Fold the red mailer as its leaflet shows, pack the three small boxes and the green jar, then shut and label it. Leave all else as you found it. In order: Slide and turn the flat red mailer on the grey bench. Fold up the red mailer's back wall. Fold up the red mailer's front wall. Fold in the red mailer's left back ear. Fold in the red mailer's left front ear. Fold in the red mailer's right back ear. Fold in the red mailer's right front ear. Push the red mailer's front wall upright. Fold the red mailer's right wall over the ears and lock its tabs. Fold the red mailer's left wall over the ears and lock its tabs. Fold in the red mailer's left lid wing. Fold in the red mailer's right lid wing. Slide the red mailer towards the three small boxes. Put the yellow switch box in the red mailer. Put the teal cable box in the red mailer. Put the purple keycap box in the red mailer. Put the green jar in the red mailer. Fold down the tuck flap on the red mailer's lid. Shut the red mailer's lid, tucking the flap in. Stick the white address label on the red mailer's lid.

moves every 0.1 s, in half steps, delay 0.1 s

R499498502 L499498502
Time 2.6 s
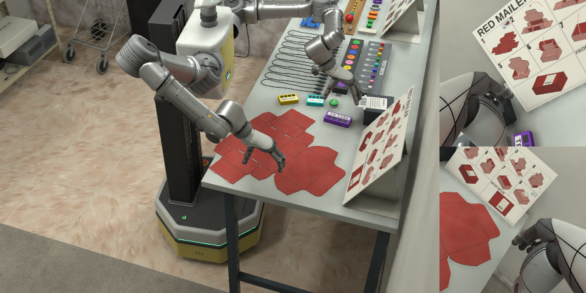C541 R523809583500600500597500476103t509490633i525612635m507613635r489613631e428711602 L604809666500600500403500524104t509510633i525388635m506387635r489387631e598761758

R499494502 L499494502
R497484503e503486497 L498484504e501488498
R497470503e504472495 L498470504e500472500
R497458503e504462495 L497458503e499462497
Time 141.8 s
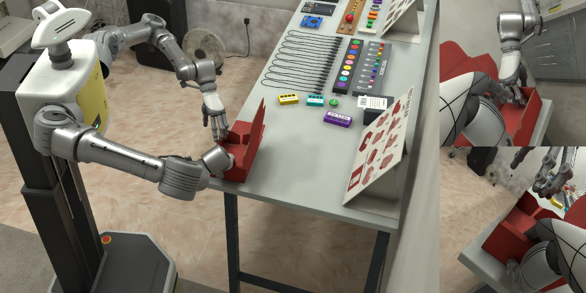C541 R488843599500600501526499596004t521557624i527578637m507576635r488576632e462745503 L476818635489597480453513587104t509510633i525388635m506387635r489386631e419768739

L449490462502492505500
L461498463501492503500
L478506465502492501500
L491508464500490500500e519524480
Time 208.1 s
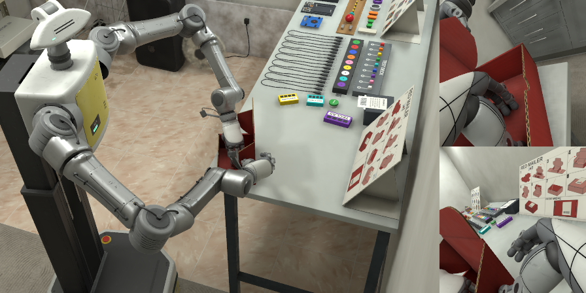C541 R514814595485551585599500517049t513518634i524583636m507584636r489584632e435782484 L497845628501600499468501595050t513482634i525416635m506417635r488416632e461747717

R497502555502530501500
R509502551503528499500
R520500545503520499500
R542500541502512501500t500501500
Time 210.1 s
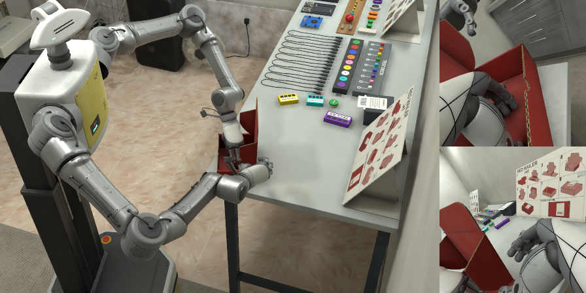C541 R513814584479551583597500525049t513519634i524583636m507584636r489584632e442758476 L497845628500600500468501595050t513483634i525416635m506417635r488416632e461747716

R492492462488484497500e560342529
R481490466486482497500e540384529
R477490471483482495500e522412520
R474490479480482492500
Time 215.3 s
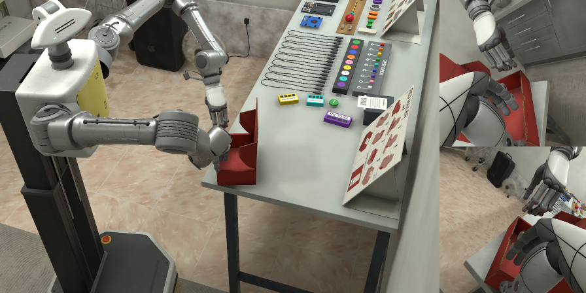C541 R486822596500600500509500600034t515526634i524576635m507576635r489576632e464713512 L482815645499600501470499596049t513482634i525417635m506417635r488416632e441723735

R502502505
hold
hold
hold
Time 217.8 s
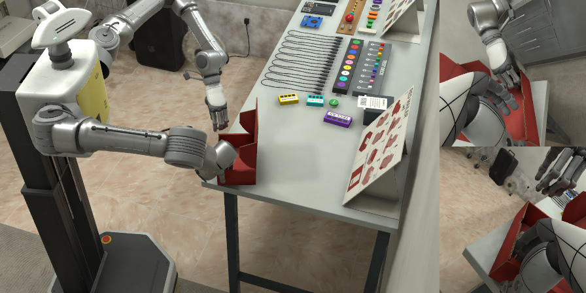C541 R488838598500600500507500600027t515529634i524573635m507572635r489571632e466727513 L482815645499600501470499596049t513482634i525417635m506417635r488416632e441723735

Rt501503500i500496500m500495500r500494500
Rt500503500i500496500m500495500r500494500
Rt500503500i500496500m500495500r500494500
Rt501503500i500496500m500495500r500494500
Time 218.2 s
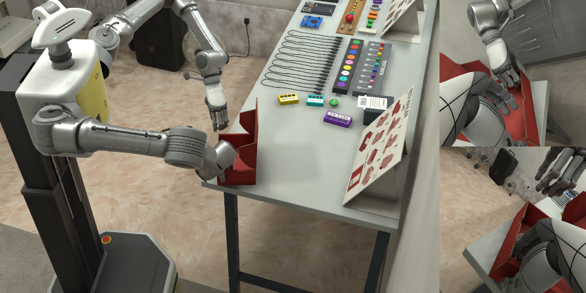C541 R488838598500600500507500600018t516533634i524569635m507566635r489564632e466727513 L482815645499600501470499596049t513482634i525417635m506417635r488416632e441723735

Rt501504500i500496500m500495500r500494500
Ri500496500m500495500r500494499
Rt501504500i500495500m500495500r500494499
Rt500499500i500495500m500495500r500499499
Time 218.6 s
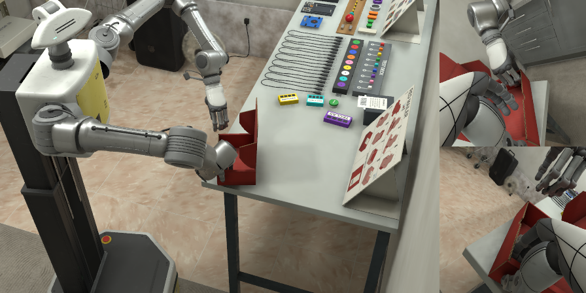C541 R488838598500600500507500600011t516535634i524564635m507560636r489559632e466727513 L482815645499600501470499596049t513482634i525417635m506417635r488416632e441723735

Ri500495500m500495500
Ri500495500m500495500
Ri500495500m500500499
Ri500495500
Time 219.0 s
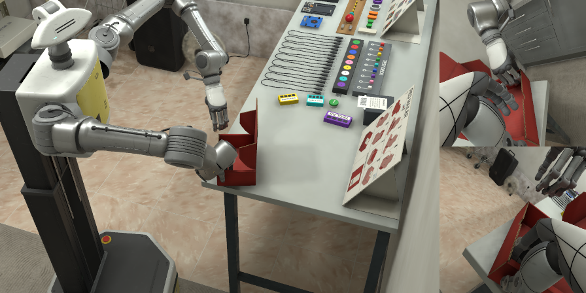C541 R488838598500600500507500600009t516533634i524558636m507558636r489559631e466727513 L482815645499600501470499596049t513482634i525417635m506417635r488416632e441723735

R499500497t501508499i500498499m499497499
Rt501515496i499495497m499494498r500499500
Rt502522493i498491495m499492497r500498499
Rt502520493m500492496
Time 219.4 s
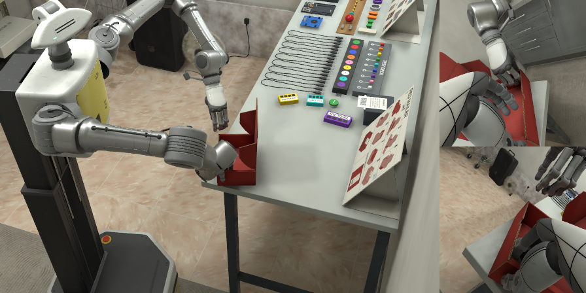C541 R488838598500600500507500600004t516536634i524557635m506557636r489558631e466727513 L482815645499600501470499596049t513482634i525417635m506417635r488416632e441723735

Rt502519493i498490496m500491496
Rt501519493
Rt501519494i499491496
Rt501519494
R515498491t501519494
R539498479500504500500t501519494m499491496
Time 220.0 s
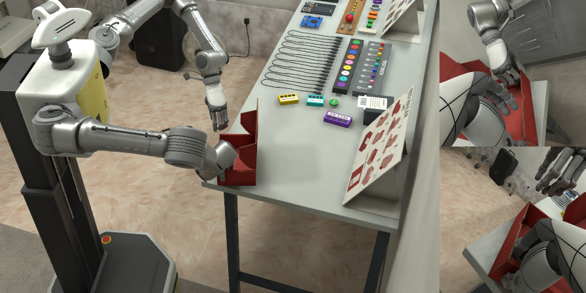C541 R489838598500600500507500600004t516536634i525556635m507557636r489558631e466726514 L482815645499600501470499596049t513482634i525417635m506417635r488416632e441723735

R554498473500508500500t501519494
R558498470500508500500t501519494i498492497
R557498471501506498500t501520493
R556496473501506498500t501519493
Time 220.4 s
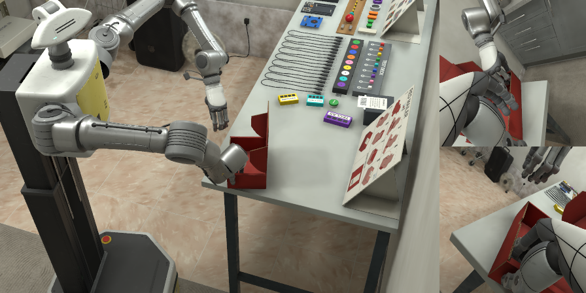C541 R501838592500600500511500599004t516536634i525557635m507557636r489558631e467724517 L482815645499600501470499596049t513482634i525417635m506417635r488416632e441723735

R539496479500506500500t501519493r500499500
Rt501519493m499490495
Rt501519493
R496498498t501519493r500498499
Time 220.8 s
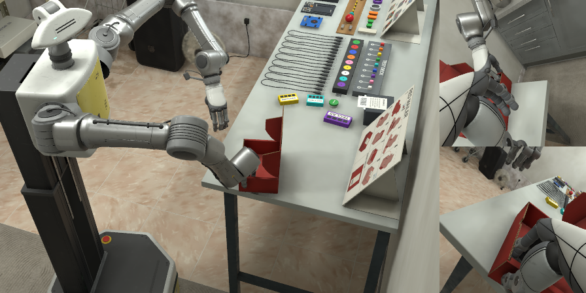C541 R508838589500600500514500599004t516536634i524557635m507557636r489558631e467723519 L482815645499600501470499596049t513482634i525417635m506417635r488416632e441723735

Rt501519494
Rt501519494 B500502498
Rt500519494r500499500 B500508495
Rt500519494 B500515490
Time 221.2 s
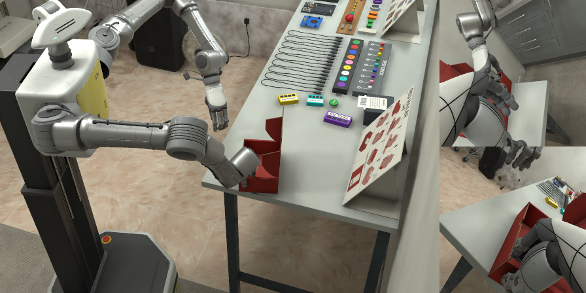C541 R508838588500600500515500599004t516536634i524556635m506557636r489558631e467723519 L482815645499600501471499596049t513482634i525417635m506417635r488416632e442723736

Rt500519493 B500523486
Rt500519493r500498499 B500529482
Rt500519494 B501536477
Rt500519494 B501542473
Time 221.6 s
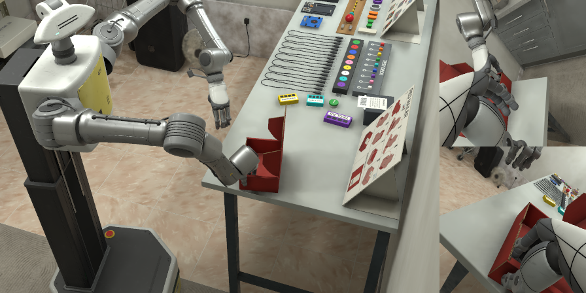C541 R509838593500600500521500598004t516536634i524557635m506556636r489558631e464723526 L487815651500600501476499597049t513482634i525417635m506417635r488416632e451723743

Rt500519494r500499500 B501547470
Rt500519494i499492497 B502551467
Rt500519493 B502556464
Rt500519493r500498499 B502559461
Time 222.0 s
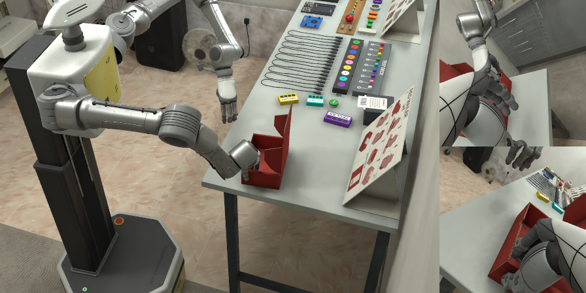C541 R511838599500600500529500596004t516536634i525556635m506556636r489558631e461723538 L495815659500600501485499599049t513482634i525417635m506417635r488416632e470723755

Rt500520493i498493497m499490494 B502562460
Rt500519493 B502564459
Rt500519494 B502565458
Rt500519494m500490495r500499500 B503565458
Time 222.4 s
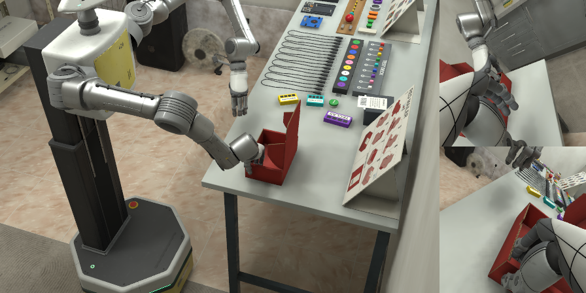C541 R516838608500600500542500591004t516536634i524557635m506556635r489557631e458723553 L508815670500600501499499600049t513482634i525417635m506417635r488416632e494723767

Rt499519494 B503564458
Rt499519493 B502563459
Rt499519493 B502561461
Rt499519493 L494498498501500498500 B502558462
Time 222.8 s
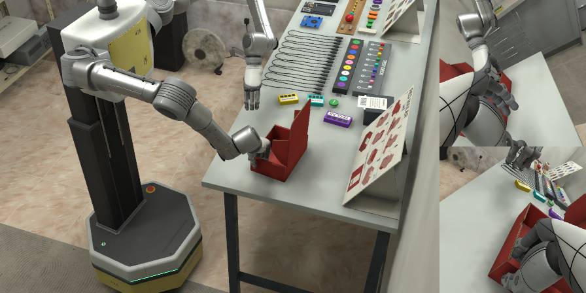C541 R522838616500600500553500585004t516536634i524557635m507556636r489557631e456723568 L521815678500600501512499599049t513482634i525417635m506417635r488416632e520723776

Rt499519494 L496498498 B502554465
Rt499519494 B501550468
Rt499519493 B501545471
Rt499519493 B501540474
